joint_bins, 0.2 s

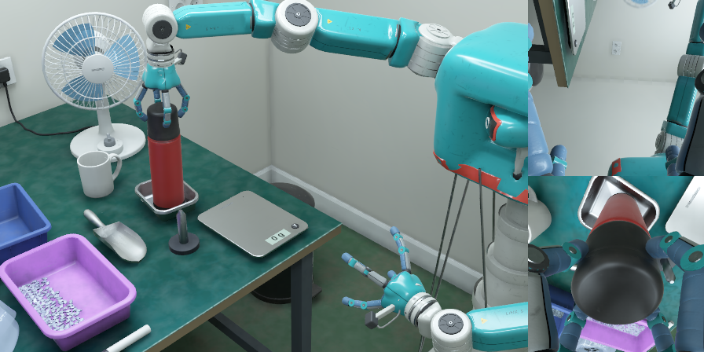R joints 98 66 -118 22 -52 88 85, 537 -646 1002, 7 -5 -100, 40 91 -2, 65, tips 0 -38 122, 40 0 123, 0 41 123, -38 0 123. L joints 56 18 -59 57 -23 56 -56, 482 -82 857, -17 -98 4, 76 -11 65, 126, tips 0 82 118, 82 0 118, 0 -81 118, -82 0 118. Torso joints 376. Camera 1322 536 1718, -57 -62 -54, -72 69 -2

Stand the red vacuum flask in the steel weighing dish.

130 128 128 127 127 131 128 102 128 128 128 128 128 128 128 128 128 128 128 129 128 128 128 129 128 128 128 255 128 128 128 128 128 128 128 128 128 128 128 128 128
